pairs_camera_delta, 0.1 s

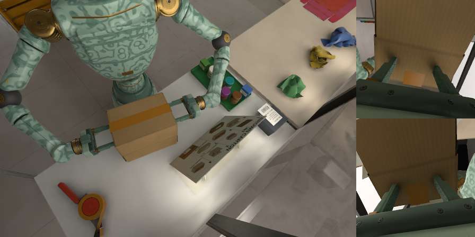R -294 73 846, 93 -33 19, -38 -79 49, 79. L -26 -27 901, -93 33 -19, 38 78 -49, 81. Base. Camera 1765, 5 -39 -92

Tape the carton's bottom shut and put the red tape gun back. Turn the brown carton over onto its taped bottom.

R: position x=+3 y=-2 z=+1 rotation rx=-20.0 ry=+6.7 rz=-4.4 grip=-1 | L: position x=-2 y=+2 z=-2 rotation rx=-19.6 ry=+6.7 rz=-4.4 grip=-1 | base forward=+0 left=+0 turn_left=+0.0
